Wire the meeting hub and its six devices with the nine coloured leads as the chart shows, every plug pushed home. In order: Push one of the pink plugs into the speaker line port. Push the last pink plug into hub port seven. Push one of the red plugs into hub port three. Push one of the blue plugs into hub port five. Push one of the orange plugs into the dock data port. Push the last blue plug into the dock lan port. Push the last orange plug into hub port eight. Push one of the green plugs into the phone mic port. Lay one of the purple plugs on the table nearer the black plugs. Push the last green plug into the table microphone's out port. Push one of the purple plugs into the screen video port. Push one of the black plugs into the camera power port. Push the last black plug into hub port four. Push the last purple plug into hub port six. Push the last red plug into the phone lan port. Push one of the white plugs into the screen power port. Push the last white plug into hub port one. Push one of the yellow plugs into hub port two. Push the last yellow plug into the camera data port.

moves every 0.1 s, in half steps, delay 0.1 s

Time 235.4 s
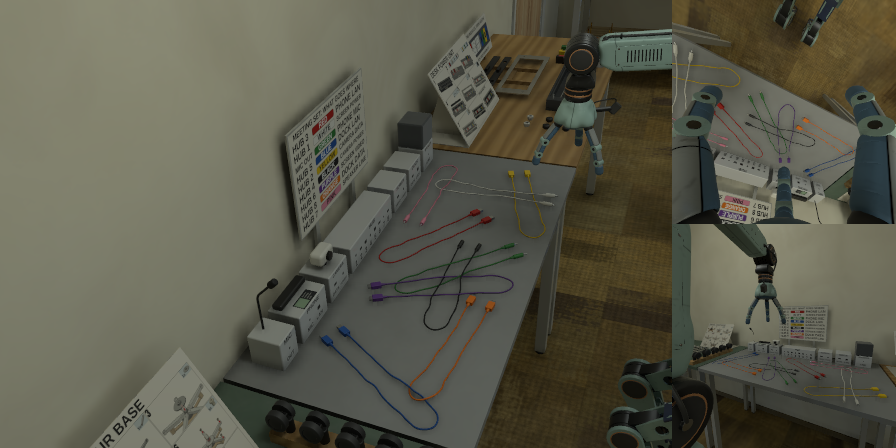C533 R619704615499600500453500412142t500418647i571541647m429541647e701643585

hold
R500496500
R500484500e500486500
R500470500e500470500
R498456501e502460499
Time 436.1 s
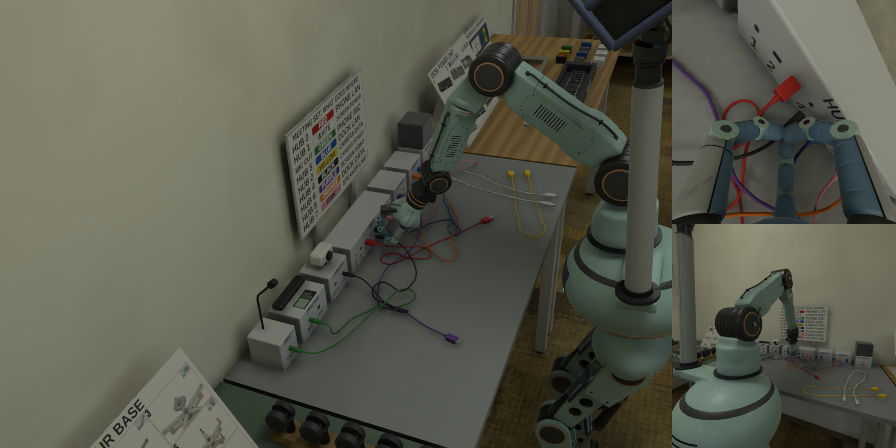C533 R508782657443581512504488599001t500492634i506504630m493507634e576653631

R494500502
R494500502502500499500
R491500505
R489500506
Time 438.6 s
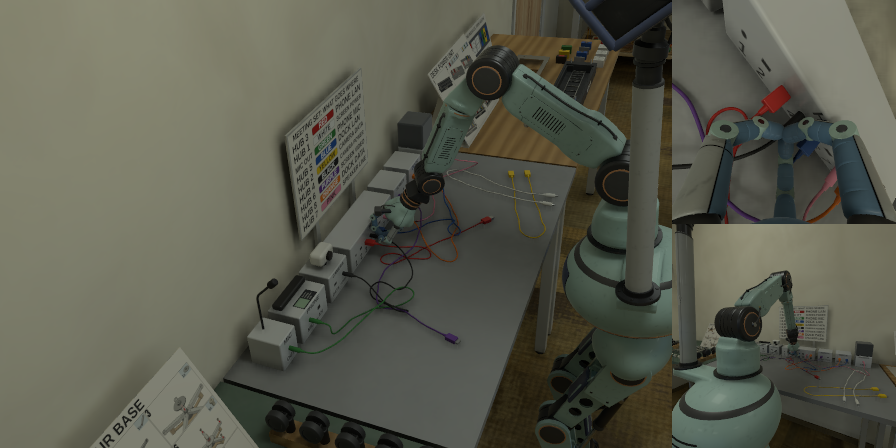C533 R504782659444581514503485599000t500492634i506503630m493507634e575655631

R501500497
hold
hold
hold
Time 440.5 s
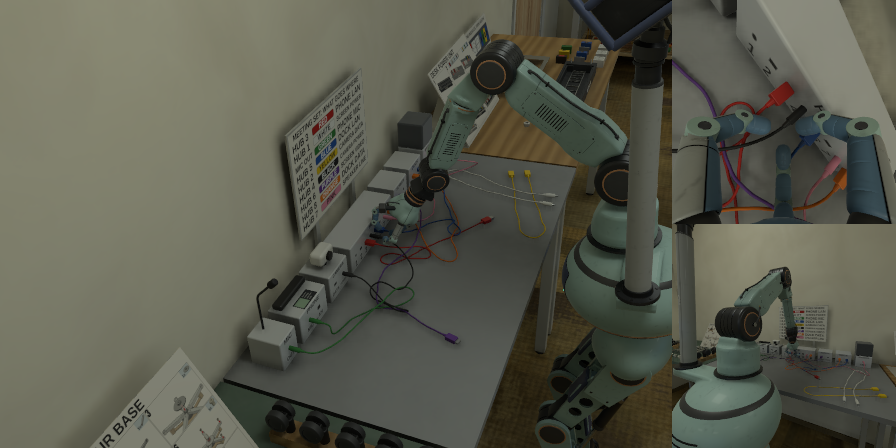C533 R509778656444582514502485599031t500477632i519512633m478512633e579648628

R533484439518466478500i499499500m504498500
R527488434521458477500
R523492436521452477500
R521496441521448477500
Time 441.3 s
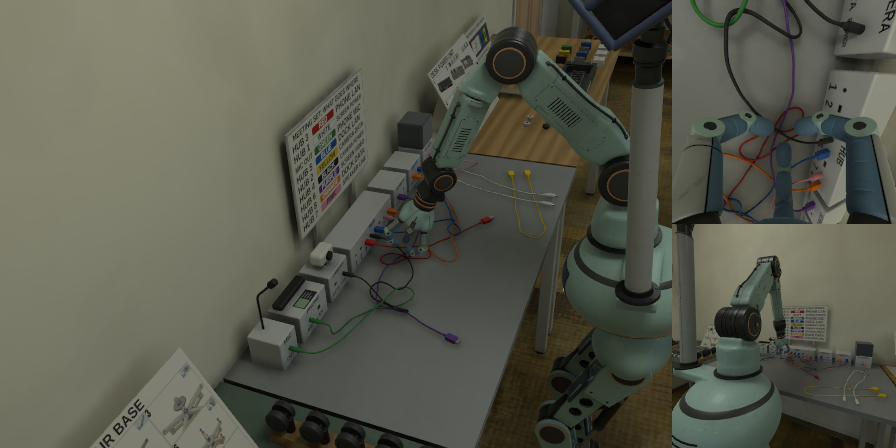C533 R519774633462592510440468573026t500479632i518510632m482510633e582640615

R515502449515448482500
R514502446512446481500
R514504441509446479500
R515504437509446479500
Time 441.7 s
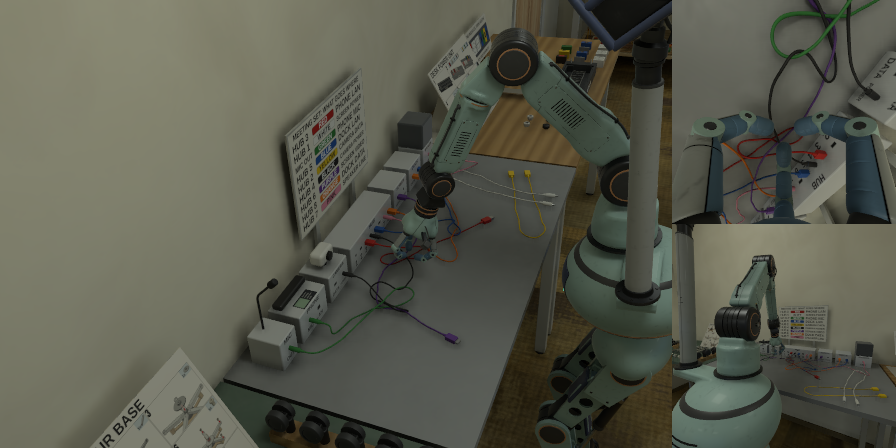C533 R522774620473596508411472535026t500479632i518510632m482510633e581638608

R515504437507448478500
R515504437504448477500
R514504435500446478500
R513504438499444479500
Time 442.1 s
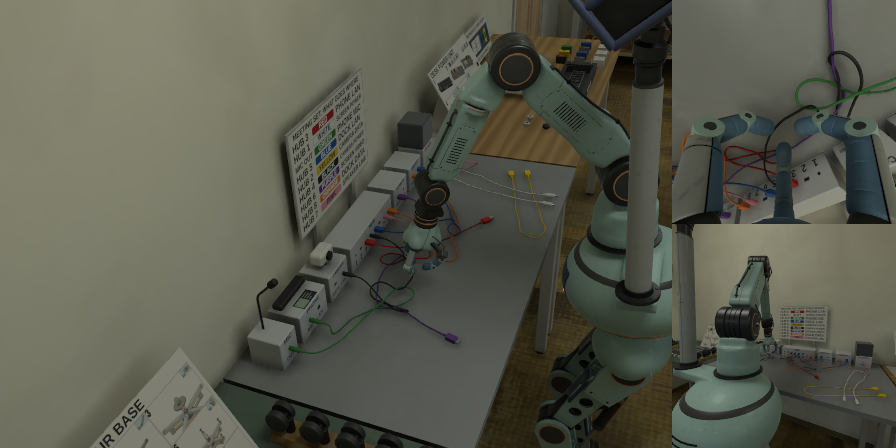C533 R526775606486599505401487496026t500479632i518510632m482510633e579639601

R512506440494446479500
R512508440490446480500
R512508440489446481500
R511508445485446482500
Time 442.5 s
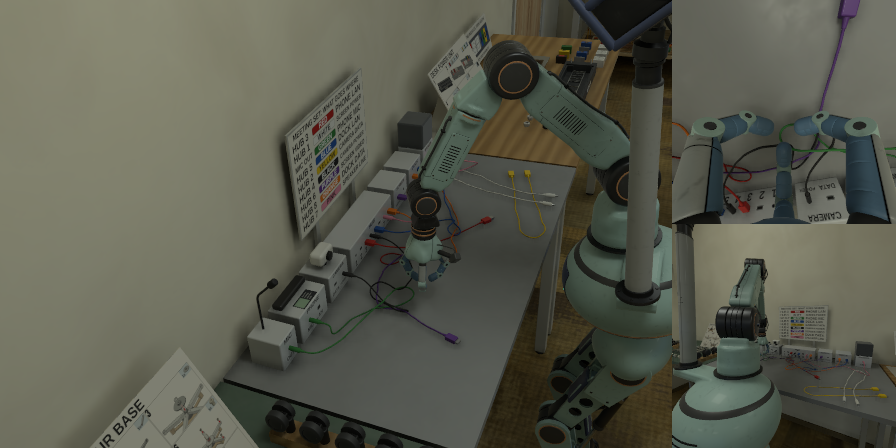C533 R529776592501600498410500457026t500479632i518510632m482510633e576642596

R511510445480446482500
R510510447479448484500
R511512449475450486500
R510514452471452485500
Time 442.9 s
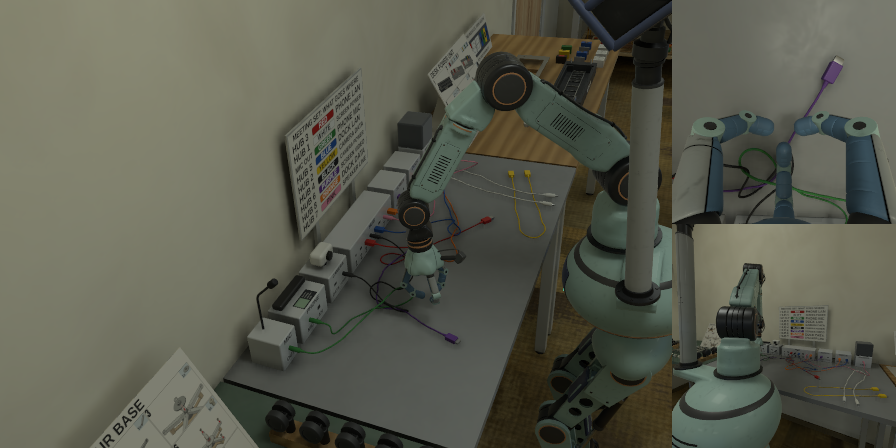C533 R532778580516598488434502425026t500479632i518510632m482510633e571647593

R507514457470454488500
R507516461469460490500
R508516469470466494500
R508516476473474495500
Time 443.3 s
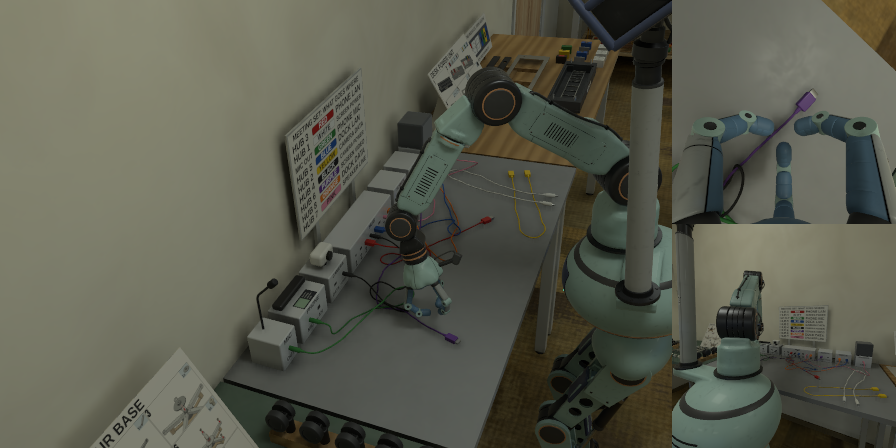C533 R534782570531592475461488409026t500479632i518510632m482510633e566655593

R507518480477480496500
R505520485483484496500
R505518492490490497500
R505512496495496498500
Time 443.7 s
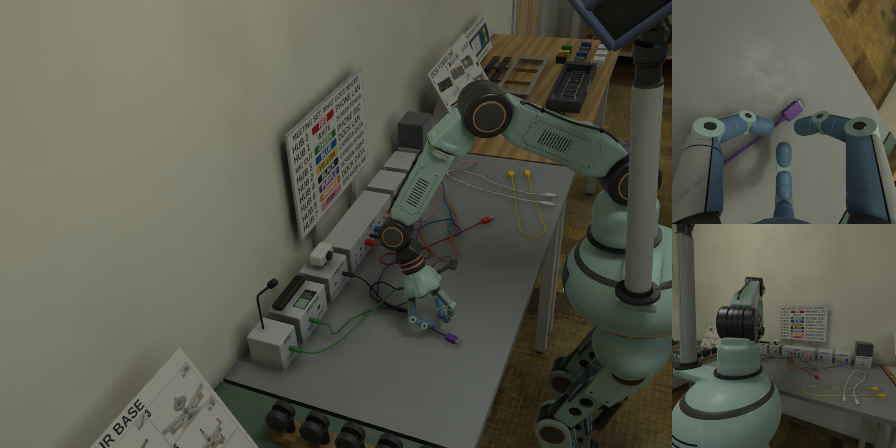C533 R536785566538586467475475407026t500479632i518510632m482510633e562661593

R504506499
hold
hold
hold
R503504497
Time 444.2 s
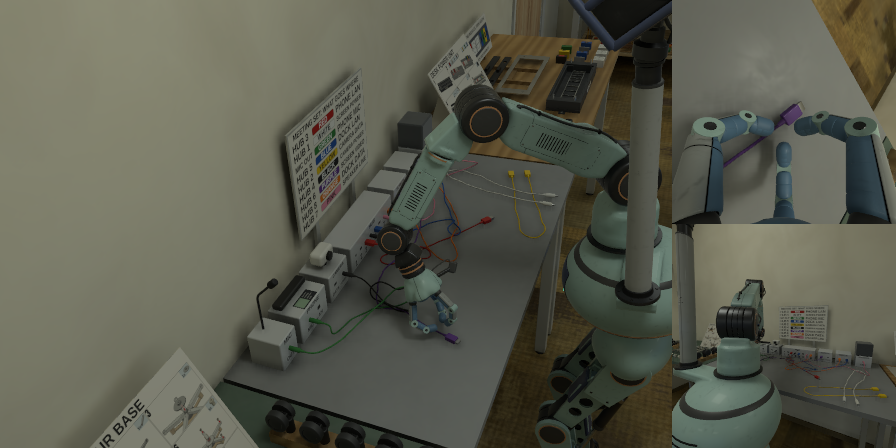C533 R536786566539586466475474407026t500479632i518510632m482510633e562662593

R506510493
R507514491502502499500
R509518490
R509520490500502500500
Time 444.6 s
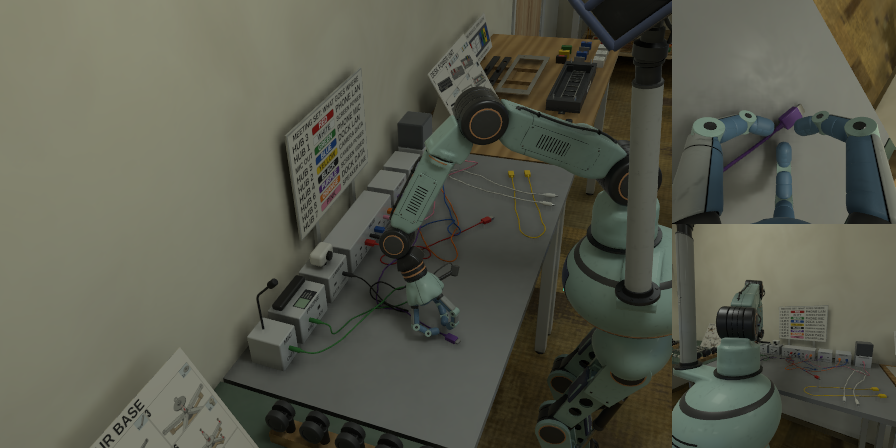C533 R538789564539586466474475407026t500479632i518510632m482510633e561663592

R508518493
R503516497
R500514500t500504500i496498500m504498500
R500510500
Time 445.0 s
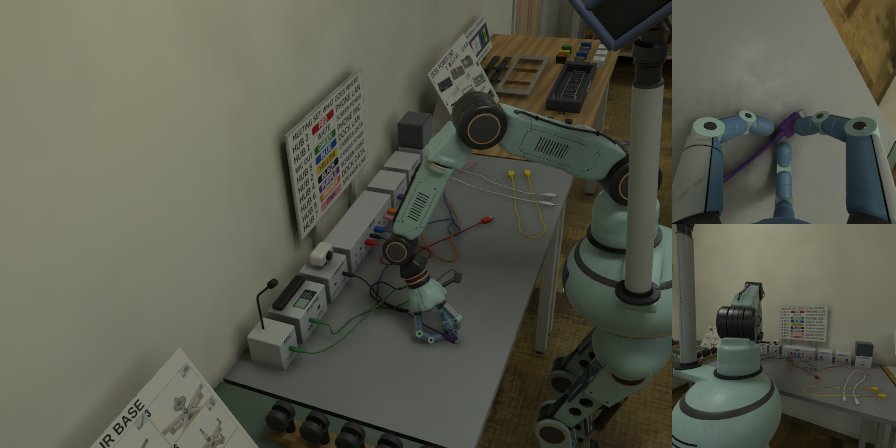C533 R539792563538586466474475407024t500480632i518510632m483510632e560665591

R499510498i496498500m504497500
Rt500504500i496498500m504497500
R501510497i496498500
R501510497498500501500t500504500i500500501m503497500
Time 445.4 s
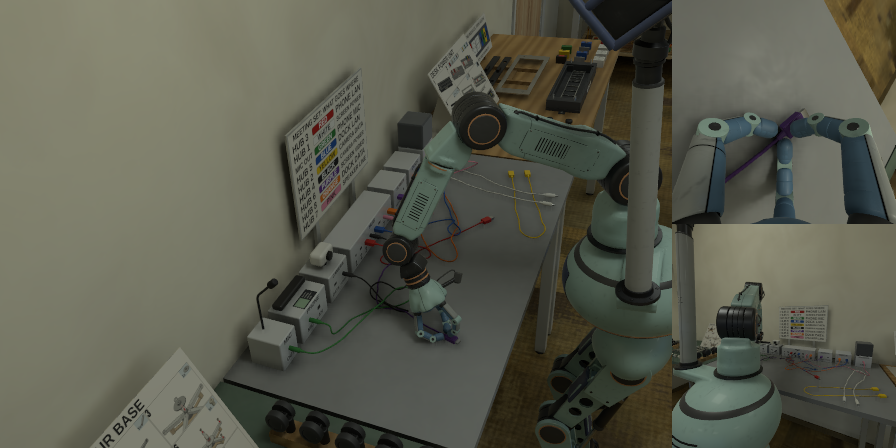C533 R539793563538586466474475407014t500485632i514508632m488508632e560665591

Rt500504501i500501500m499500500
Rt500504501
Rt500504500
Rt500502498i495497497m504496497
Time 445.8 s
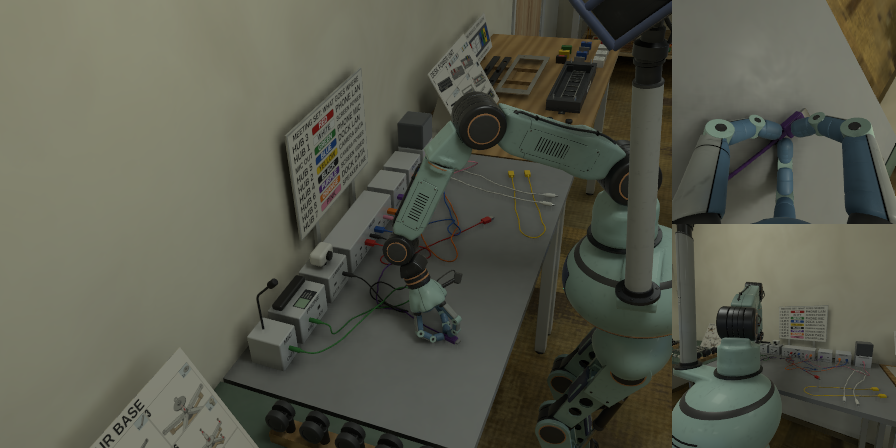C533 R539793563538586466474474407012t500490632i515509632m489508632e560665591

R501506497t500501498
R501500497
R501492497i497498499m502498499
R502484499i498499500m503498499
R502478499t500502499i498499500
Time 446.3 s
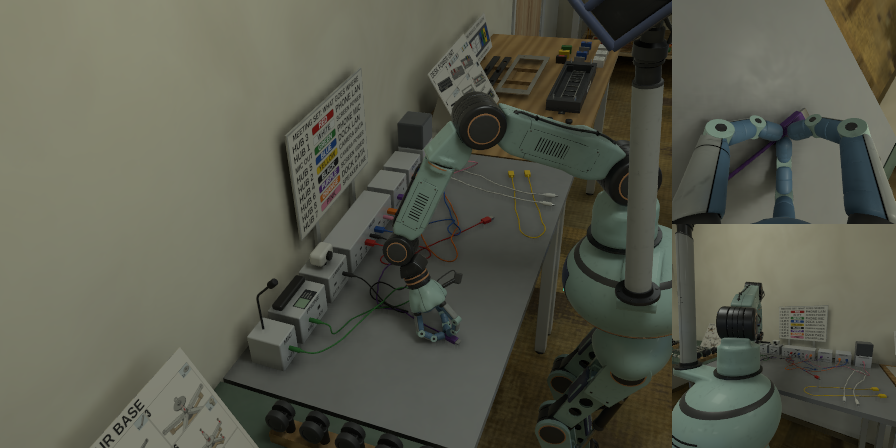C533 R539792563538586466474474407007t500490631i511506630m491506631e561664591

R500478500t500503499i497499499m504497498
R500478500i497499499
R500480500t500504498i497498499m505496497
R500484500t500505497i496498498m507495495
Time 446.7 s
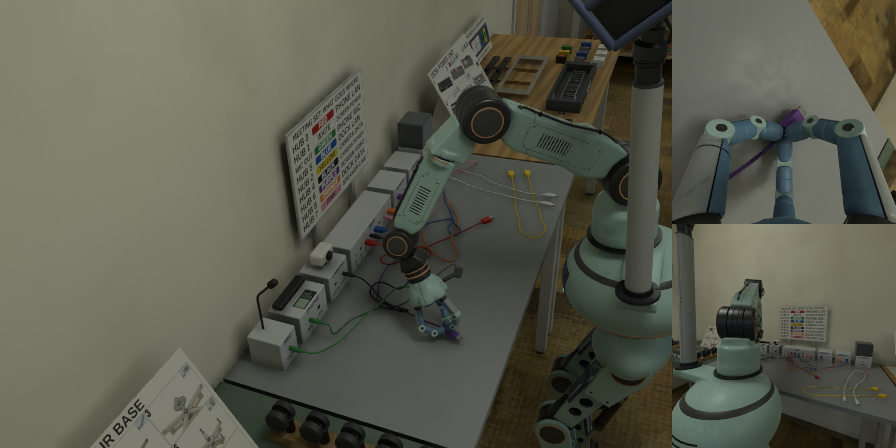C533 R539787563538586465474474407004t500490631i508505629m491506631e563660591

R500490500t500504498i498499499m506496496
Rt500505497i497499499m507495495
R500498500t500506496i497498498m508494494
hold
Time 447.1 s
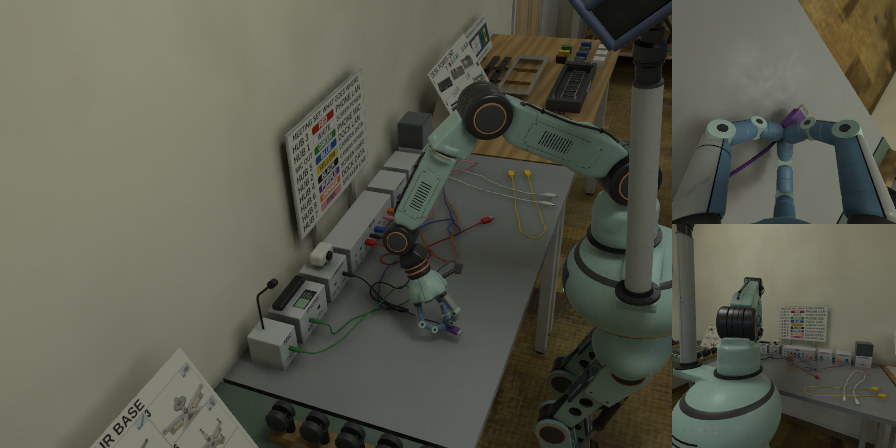C533 R539785563538586465474474407002t500491631i506504628m492506632e563659591

Rt500507496i497498498
hold
Rt500508495i495497497m510492492
R500494500t500510494i492495495m513491490
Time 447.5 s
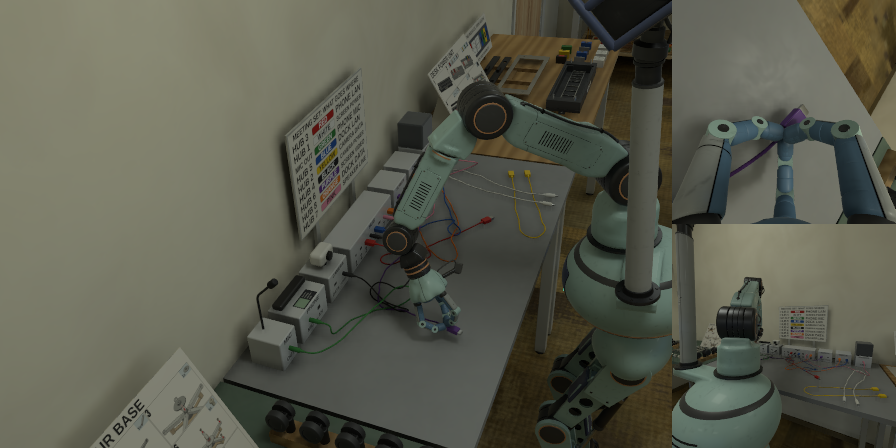C533 R539785563538586465474474407002t500491632i506504628m492506632e563659591

R501486502501502502500t500510493i492495494m514490489
R505476507503504501500t500511492i491495493m514490487
R509468512505506502500t500512491i490494492m515489486
R512462521508510504500i489494491m516489485
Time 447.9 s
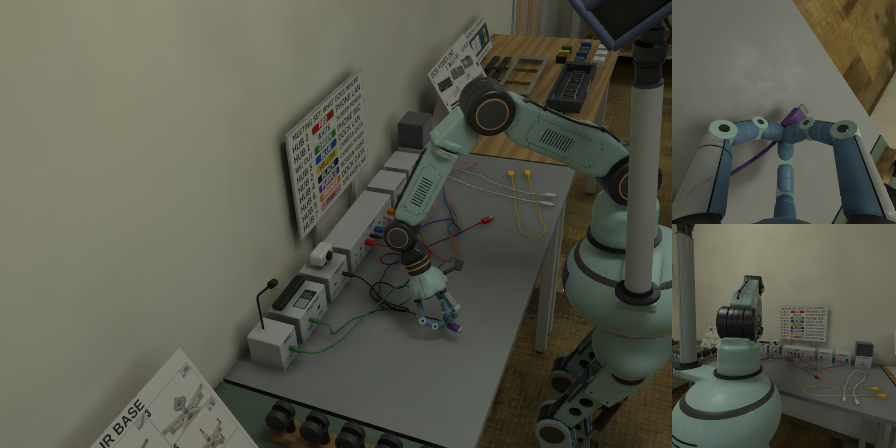C533 R539781564536587466472475407001t500492632i506504629m493506633e566654592

R518460532511516502500
R520462542517524500500t500513490i488493490m517488484
R520462552520532501500m518487483
R519466563522538502500t500514490i487492489
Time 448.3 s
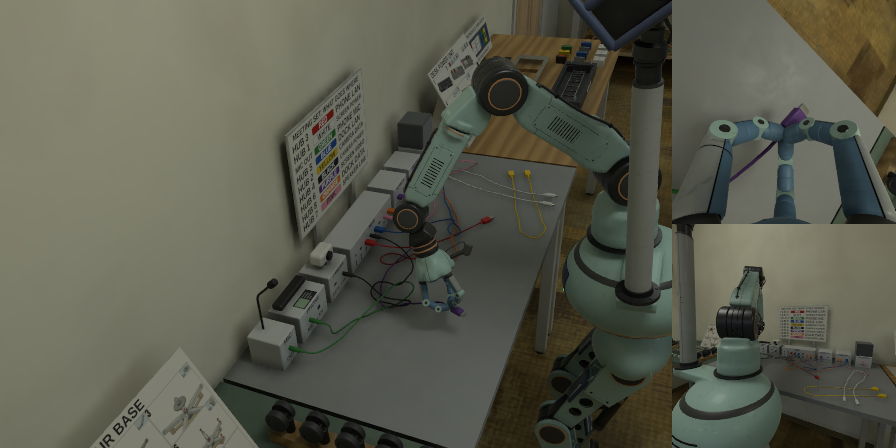C533 R543773572530591470459484410000t500492632i506504629m493507633e575644596

R520470570525542504500t500515489i486492488m519487482
R519472574525546504500t500516488i486491487m520486481
R517474579526550505500t500516487i485491486m520486479
R513480581524552508500t500517486i484490485m521485478
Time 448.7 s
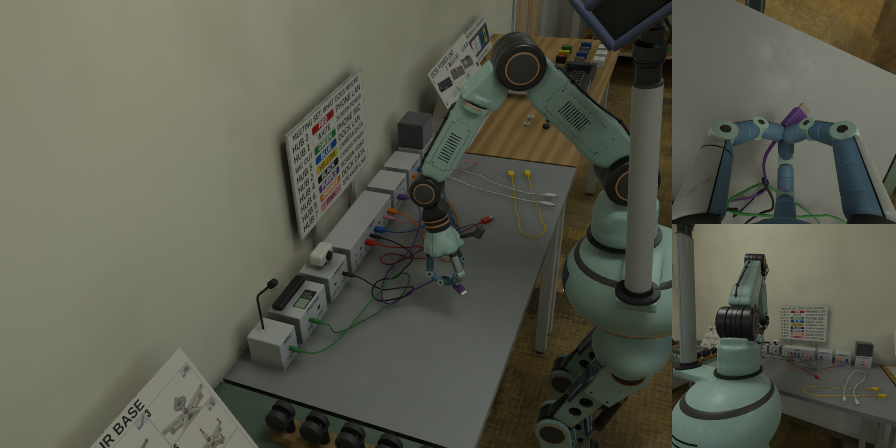C533 R547767587518596478432496427000t500492633i506504630m493507633e585634601

R511484581522552509500
R509486582520554507500t500518485i483490483m522484476
R507490581521554509500
R502492580519554510500t500519484i482489482m523484475
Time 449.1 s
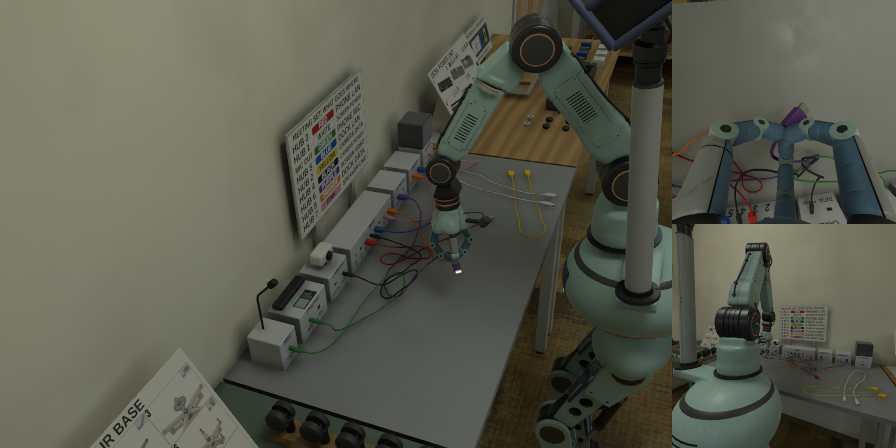C533 R549763606505599488408500460000t500493633i505504630m493507633e594628606

R502494578515554511500m524483474
R500498579516554513500t500519483i481488481m524483473
R496500581514554514500t500520483i480488480m525482472
R493502579512554515500t500520482i480488479
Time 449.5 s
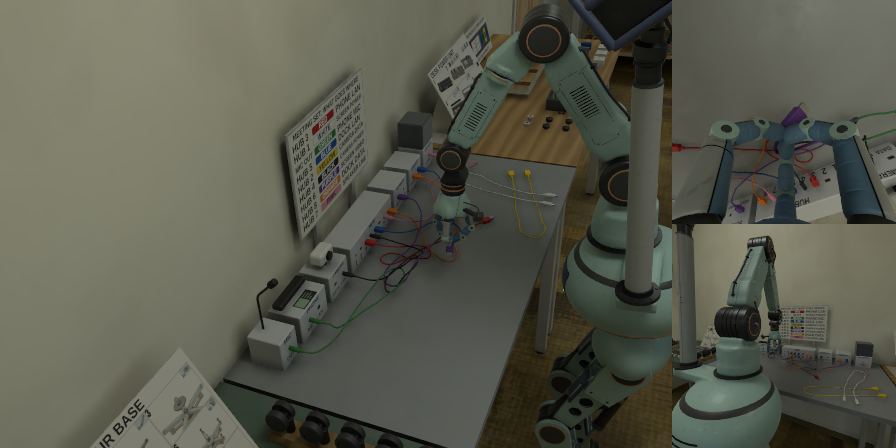C533 R548762623493600499400493500000t500493633i505504630m493507634e598627611

R492504580511554517500m525482471
R490506576509552518500i480487479
R488508571507550519500
R486510565503548518500
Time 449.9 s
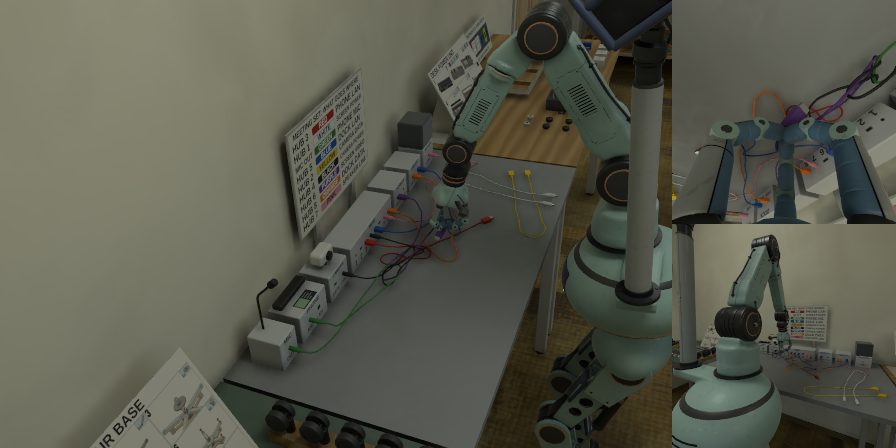C533 R546763641483598510410480538000t500493633i505504630m493507634e598628616

R485510561501546519500
R484510555500544517500
R483512551498542518500
R485512544496540518500t500519483i481488481m524483473
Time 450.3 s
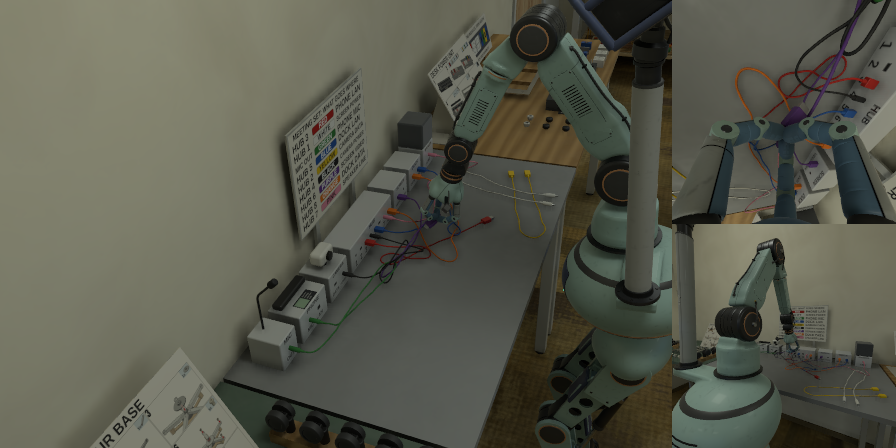C533 R542766653474595517431469566000t500493633i505504630m493507634e595631622

R485512540496538517500t500516487i484490486m520485479
R482512539496536517500i485491486
R481514535496534517500m519486480
R482514530496532517500
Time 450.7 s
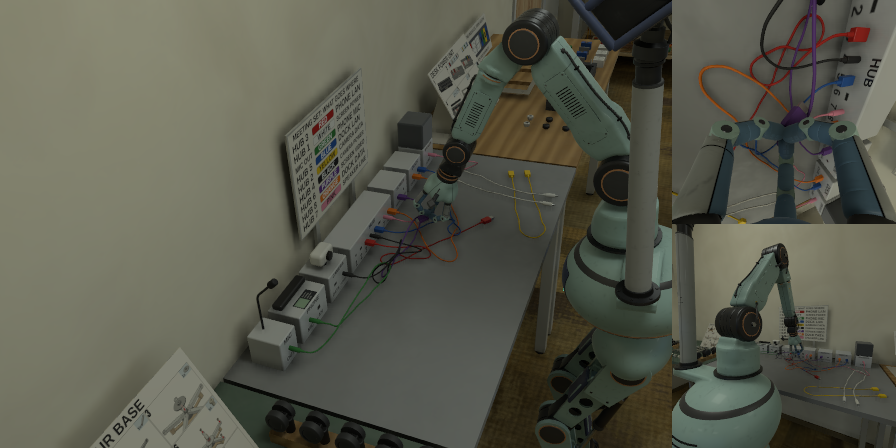C533 R538768662468592522456465583000t500493633i506504630m493507634e592635626

R479514529496530517500
R478516527493526515500
R479518523493524515500
R475520520493522515500
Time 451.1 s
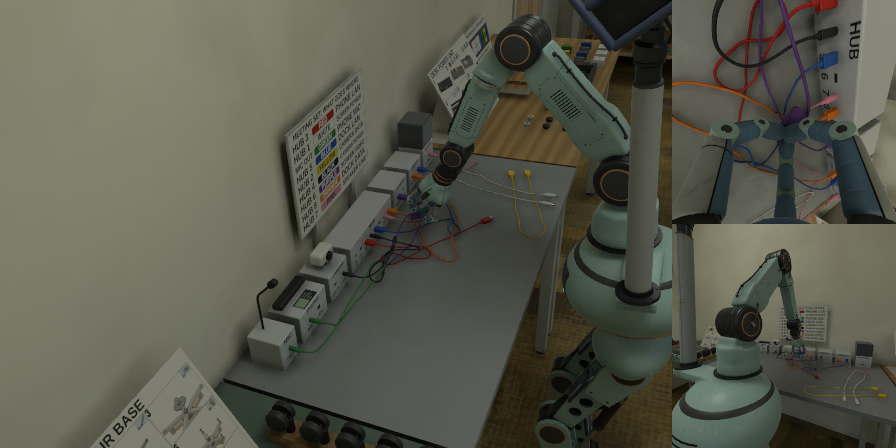C533 R533772668462589524479466592000t500493633i506504630m493507634e589639630

R475520518493520515500
R473520514495518515500t500517486i484490485m521485478
R472520511494514513500t500516487i485491486m520485480
R473520508494512513500
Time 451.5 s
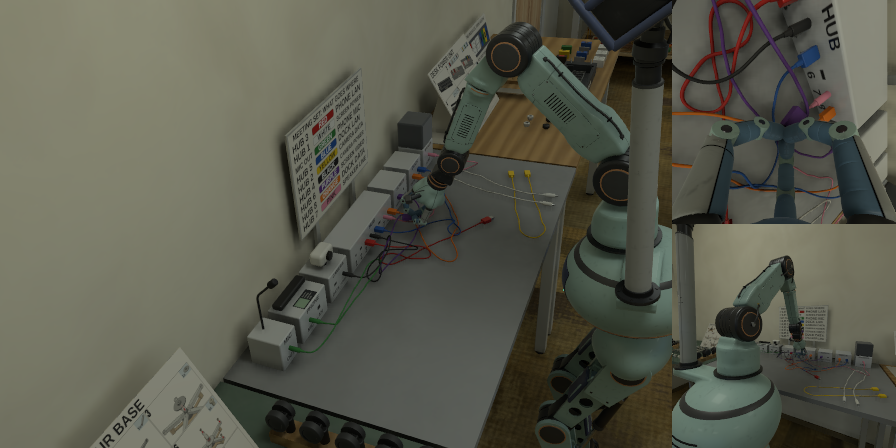C533 R528776671456586526496469595000t500493633i506504630m493507634e585645633

R474520505495510510500t500517486i484490485m520485478
R475518503496506508500t500516487i485491486m520485479
R477516500496504508500m519485480
R480512499
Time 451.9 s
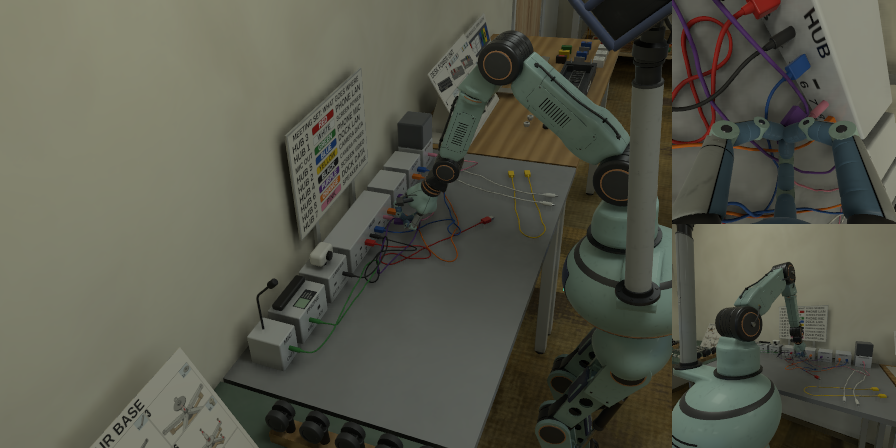C533 R522780672452584526504473596000t500492634i506504630m493507634e582650635

R483510500499500503500
R488506502
R491506504501500502500
hold
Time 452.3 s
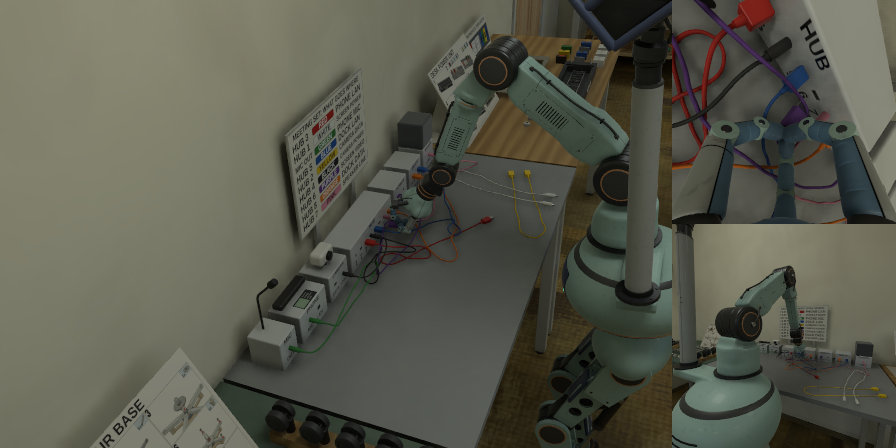C533 R518782672451583525504474596000t500492634i506504630m493507634e580652635

hold
hold
R498500501
hold
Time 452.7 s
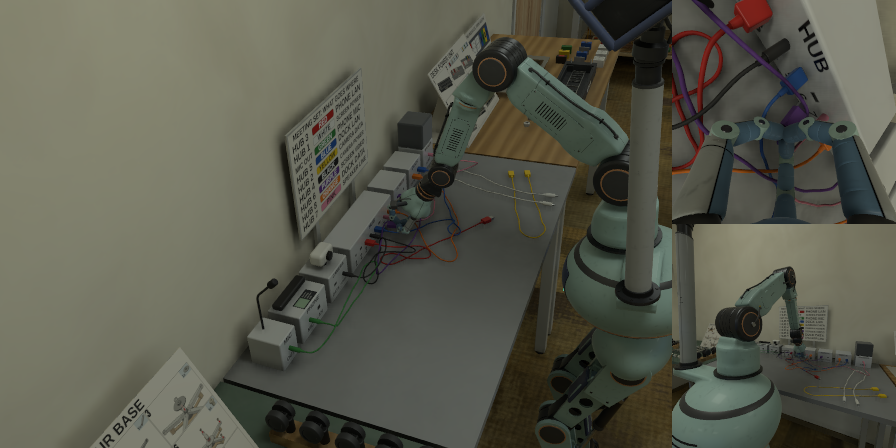C533 R518782672450583525505473596000t500492634i506504630m493507634e580652635

R500500500
hold
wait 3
R494500502500506500500
R489500504497512499500
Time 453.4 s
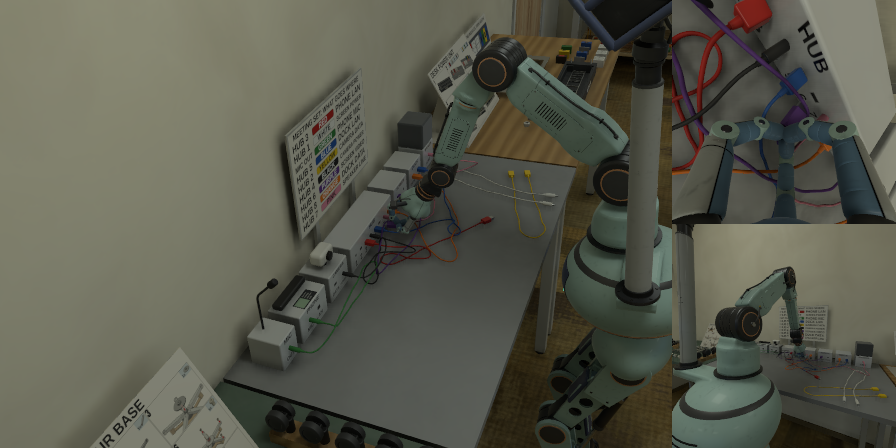C533 R517782673450583526506473596000t500492634i506504630m493507634e579652635

R486500503497514499500
R486498503498514501500
R489500504500510500500
R491500505
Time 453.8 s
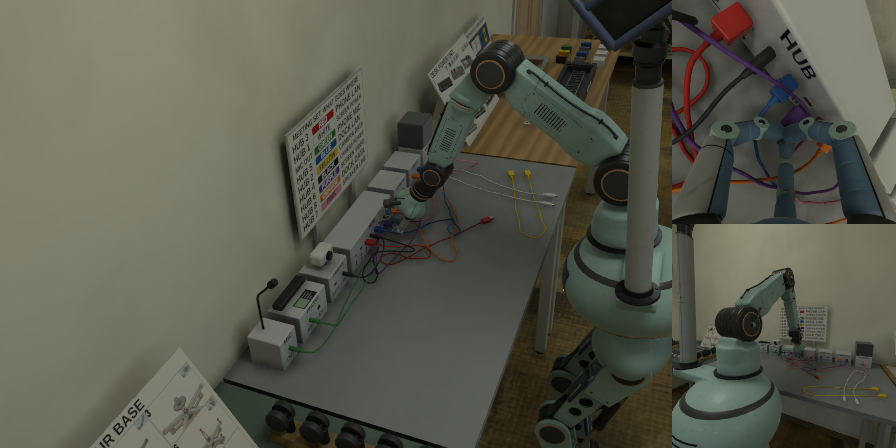C533 R515782673453583529515475596000t500492634i506504630m493507634e578653634

R491500505
R489500504t500517486i484490485m521485478
Rt500516487i485491486m519485480
Rt500518485i483490484m522484477
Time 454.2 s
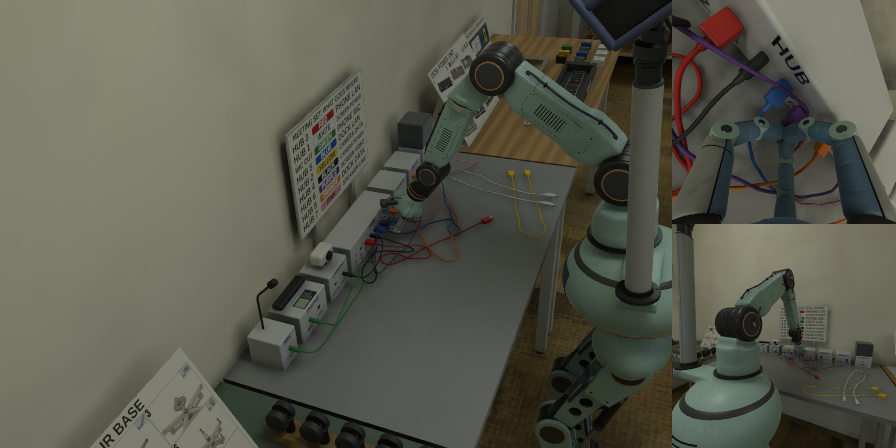C533 R513782674454583530515475596000t500492634i506504630m493507634e577654634

Rt500519483i481489481m523483474
Rt500521481i479488478m525482470
hold
hold
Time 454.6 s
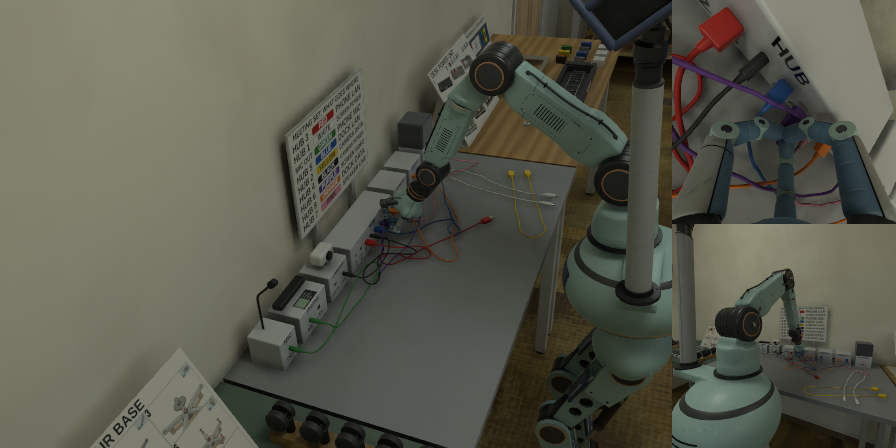C533 R513782674454583530515475596000t500493634i505504630m493507634e577654634

hold
R494500502
R491500504
R487500505
R484500504
R482500504
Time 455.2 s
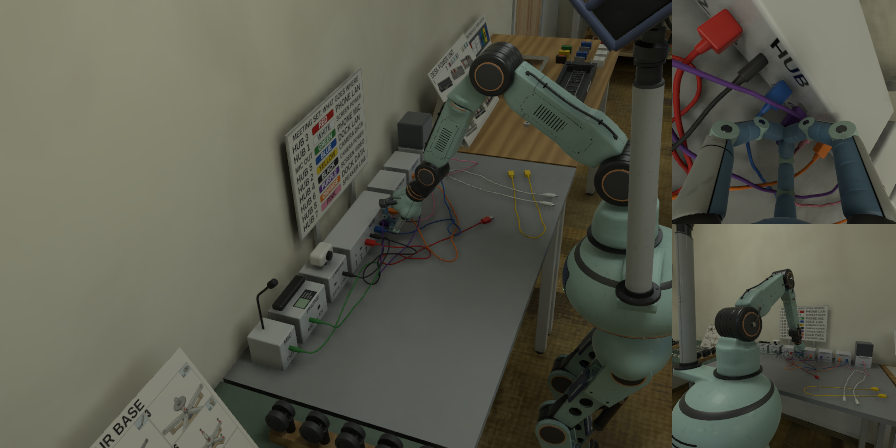C533 R513782674454584529515475596000t500493633i505504630m493507634e577654633

R483500506
R484500508
R482500509
R498502501500500500500
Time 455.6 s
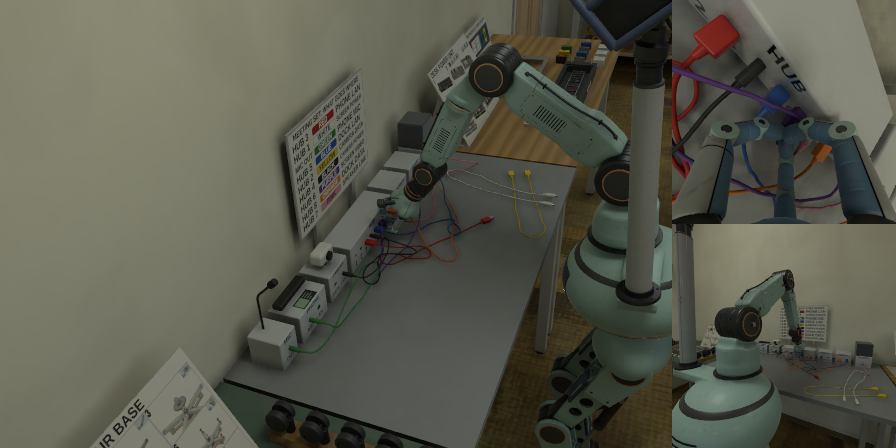C533 R511782674454584529515475596000t500492633i505504630m493507634e577655634

R498500501
hold
hold
hold
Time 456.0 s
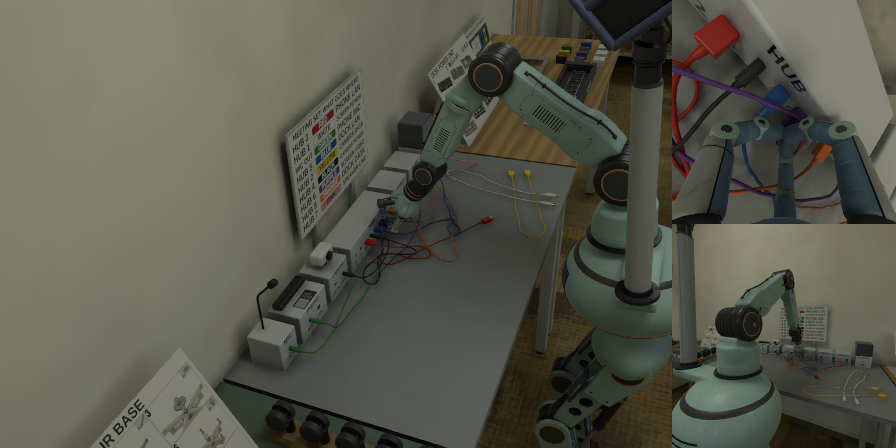C533 R511782674454584529515475596000t500493634i505504630m493507634e577655634

hold
hold
R500500500501500502500
R502500499
Rt500520483i481488481m524483473
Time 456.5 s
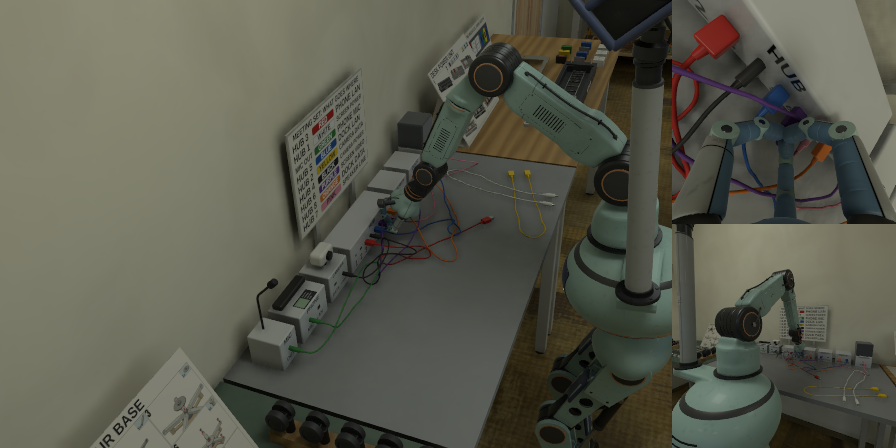C533 R512782674453583529515475596000t500493634i505504630m493507634e577654634

Rt500517487i485490486m520485479
Rt500516487i485491486m520485480
hold
Ri485491486
Rt500511490i490494491m514489485
Rt500500496i500499498m502495494
Rt500492499i507504502m494500498
Rt500491499i508505502m492501498
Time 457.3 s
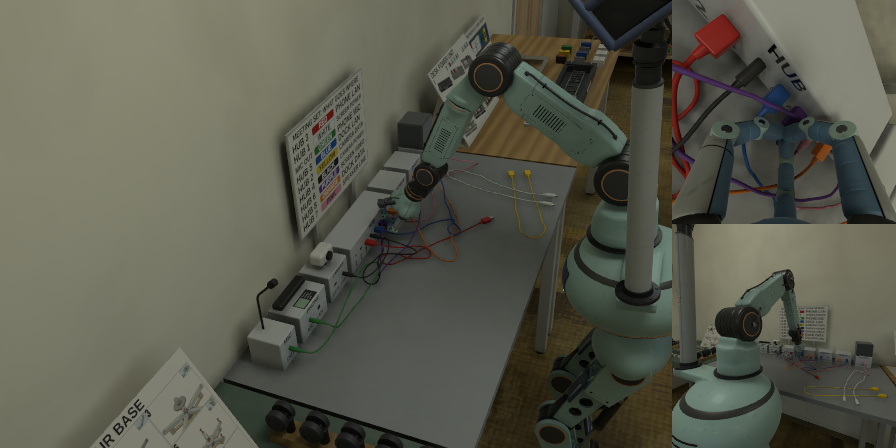C533 R512782674453583529515475596001t500491633i506504630m493507633e577654634

R501500497t500491501i507504503m492502500
Rt500493501i505503502
Rt500495501i504502501m496501501
Rt500491501i508504501m492503501
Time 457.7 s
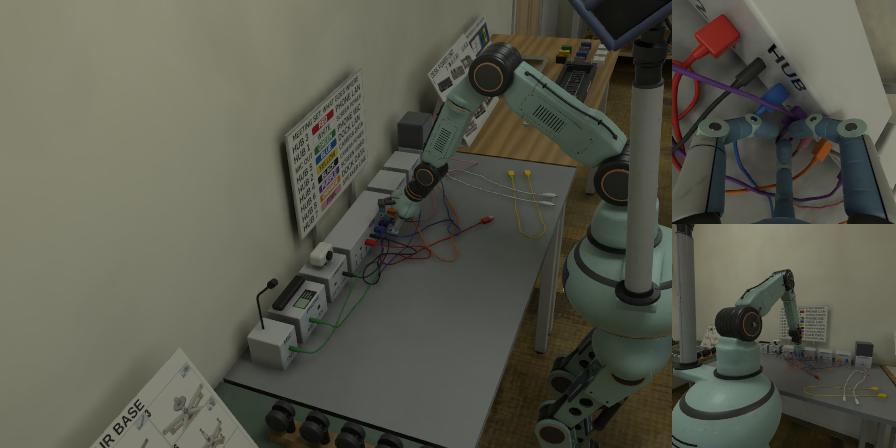C533 R512782674453583530515475596015t500484632i513508632m487508631e577654633

R505494496t500491501i508504501m491504501
R511486494t500492502m491504502
R522478492499500498500t500495501i505502501m492503502
R536472489497504499500t500502500i501500500m493502502
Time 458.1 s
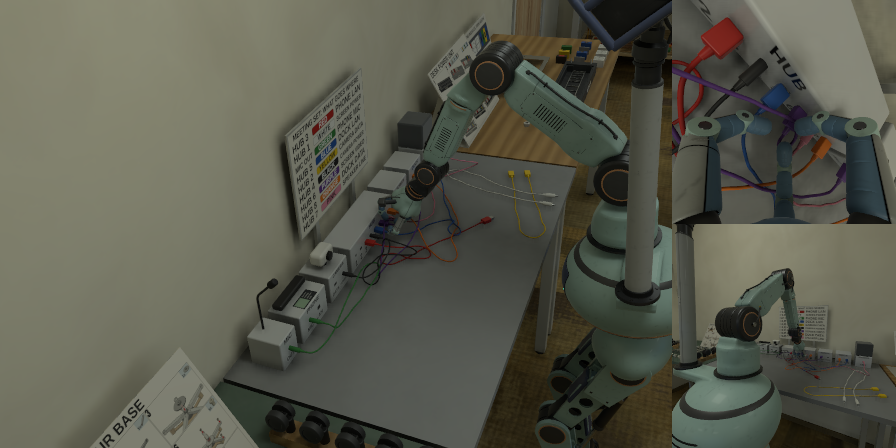C533 R513780673453583529515475596030t500475633i520512633m483511631e579651632

R548470491496514501500t500504500i498499500m498500502
R557476493494526502500t500505500i497499500m503499501
R564484500494536502500i497499500m504498500
R567490503495544504500
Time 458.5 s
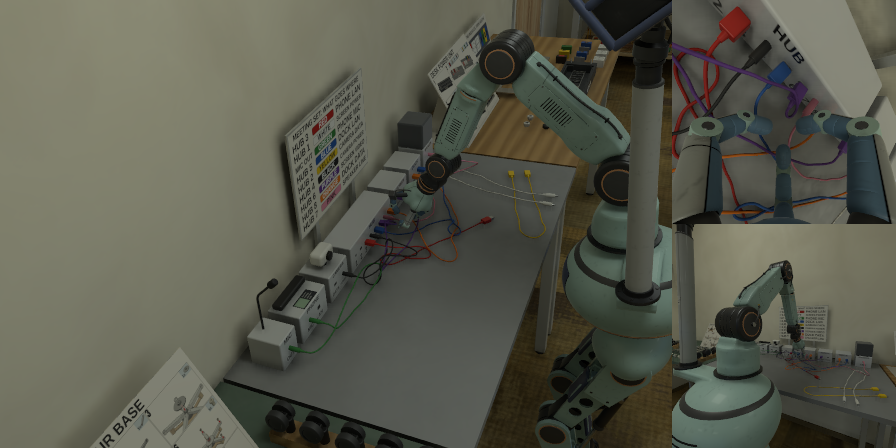C533 R524775671457584533528478593029t500479633i519511633m480511634e584644630

R570496504495550504500m502499499
R569498506497552503500
R565502508500552500500
R563502508502552499500
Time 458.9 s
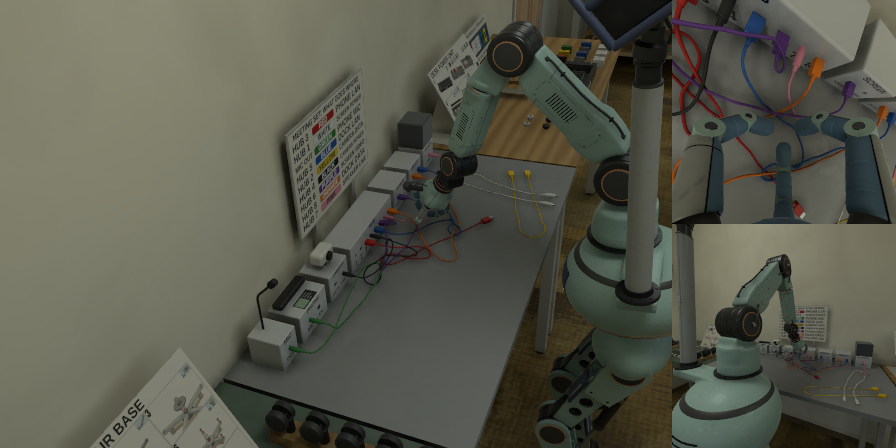C533 R539774673468584544561483578025t500480633i518511633m482510633e587641628

R559506508503552497500
R559508510503552497500
R555508511503554497500
R551508511504554494500
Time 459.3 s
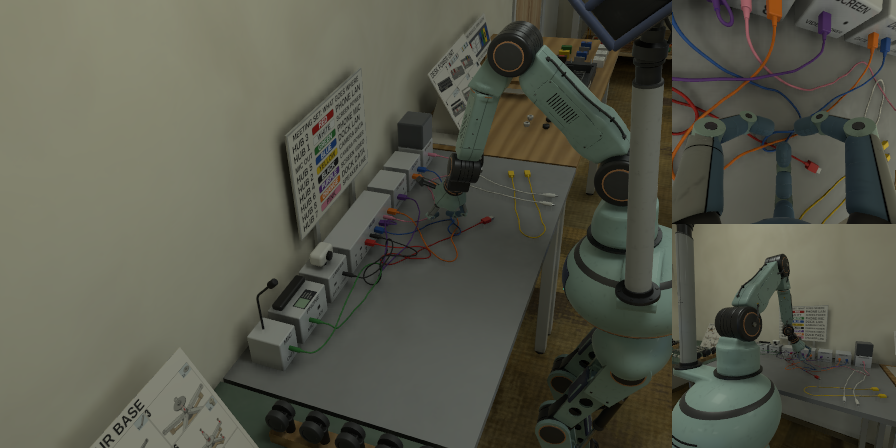C533 R553775675488584554585481549025t500480633i518510633m482510633e585641627

R548510510504554494500
R547512510502552495500
R543514512500554496500
R539514513499556496500
